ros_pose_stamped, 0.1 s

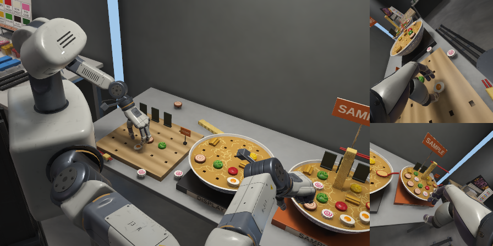R 580 -328 229, 21 2 -98, 97 9 21, 35, tips 15 22 125, 24 71 125, 7 71 125, -10 40 66, -22 39 60. L 353 314 53, 0 0 -100, -53 85 0, 40, tips 15 -20 124, 24 -74 126, 6 -75 125, -10 -40 66, -22 -39 60. Base. Camera 44 -757 888, 36 74 -56, 91 -42 3
right_pose: {position: {x: 0.5801, y: -0.3284, z: 0.2285}, orientation: {x: 0.670, y: 0.735, z: 0.079, w: 0.072}}
right_gripper: {position: 0.0348}
right_thumb: {thumb_x: 0.0151, thumb_y: 0.0215, thumb_z: 0.1245}
right_index: {index_x: 0.0243, index_y: 0.0715, index_z: 0.1253}
right_middle: {middle_x: 0.0069, middle_y: 0.0711, middle_z: 0.1248}
right_ring: {ring_x: -0.0101, ring_y: 0.0403, ring_z: 0.0658}
right_little: {little_x: -0.0215, little_y: 0.0394, little_z: 0.0596}
left_pose: {position: {x: 0.3531, y: 0.3139, z: 0.0526}, orientation: {x: 0.277, y: -0.961, z: 0.001, w: 0.002}}
left_gripper: {position: 0.0400}
left_thumb: {thumb_x: 0.0149, thumb_y: -0.0195, thumb_z: 0.1242}
left_index: {index_x: 0.0238, index_y: -0.0744, index_z: 0.1255}
left_middle: {middle_x: 0.0063, middle_y: -0.0746, middle_z: 0.1251}
left_ring: {ring_x: -0.0098, ring_y: -0.0402, ring_z: 0.0658}
left_little: {little_x: -0.0216, little_y: -0.0389, little_z: 0.0596}
base: {forward: 0.0000, left: 0.0000, turn_left: 0.000}

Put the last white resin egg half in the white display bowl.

right_gripper: {position: 0.0349}
right_thumb: {thumb_x: 0.0151, thumb_y: 0.0213, thumb_z: 0.1246}
right_index: {index_x: 0.0243, index_y: 0.0709, index_z: 0.1253}
right_middle: {middle_x: 0.0069, middle_y: 0.0706, middle_z: 0.1249}
right_ring: {ring_x: -0.0101, ring_y: 0.0402, ring_z: 0.0655}
right_little: {little_x: -0.0211, little_y: 0.0395, little_z: 0.0591}
left_pose: {position: {x: 0.3536, y: 0.3130, z: 0.0326}, orientation: {x: 0.282, y: -0.960, z: 0.001, w: 0.002}}
left_gripper: {position: 0.0397}
left_thumb: {thumb_x: 0.0146, thumb_y: -0.0191, thumb_z: 0.1245}
left_index: {index_x: 0.0240, index_y: -0.0740, index_z: 0.1258}
left_middle: {middle_x: 0.0063, middle_y: -0.0748, middle_z: 0.1251}
left_ring: {ring_x: -0.0098, ring_y: -0.0403, ring_z: 0.0659}
left_little: {little_x: -0.0214, little_y: -0.0389, little_z: 0.0597}
